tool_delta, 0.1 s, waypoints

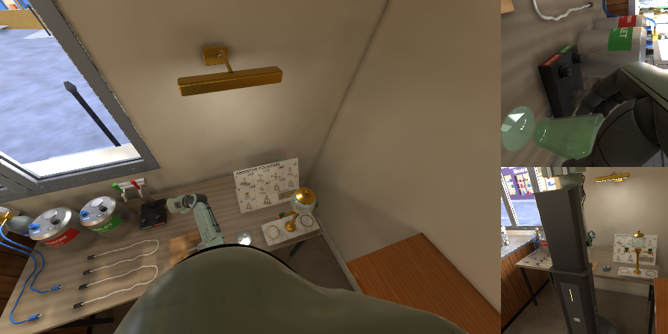R -421 896 479, -27 70 66, -92 2 -40, 55, tips 20 17 149, 30 90 150, 8 93 150, -13 51 68. Base. Head -18 50. Camera 1042, 0 77 64, 100 0 0

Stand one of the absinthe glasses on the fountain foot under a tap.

R518451483501501503485t500513499i499493499m501495499r500500500 B500500500 E496503
